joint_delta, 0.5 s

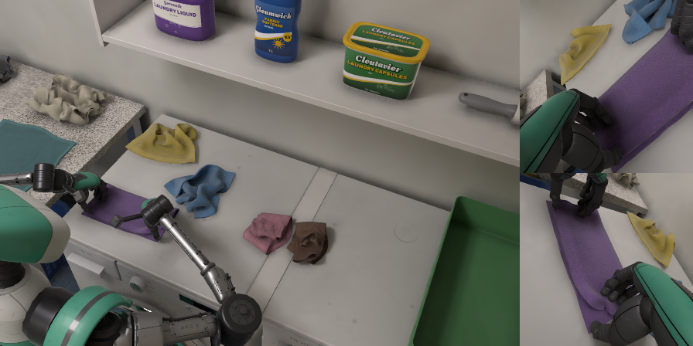R joints 78 50 -63 124 64 -71 26, 476 -54 873, 0 0 -100, 71 70 0, 38, tips 15 20 124, 21 73 125, 4 73 125, -12 73 122, -28 76 109. L joints 80 64 -66 134 52 -79 60, 477 151 874, 1 -1 -100, -99 14 -1, 37, tips 15 -21 124, 21 -73 126, 4 -73 125, -13 -73 122, -28 -75 109. Torso joints 161. Base. Camera -224 -719 2066, 62 30 -72, 44 -90 0

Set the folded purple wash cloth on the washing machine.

R513523523523533485490499t500500500i500500500m499500500r500500500l500500500 L516530526520553497465501t500501500i500500500m500500500r500500500l500500500 B500500500
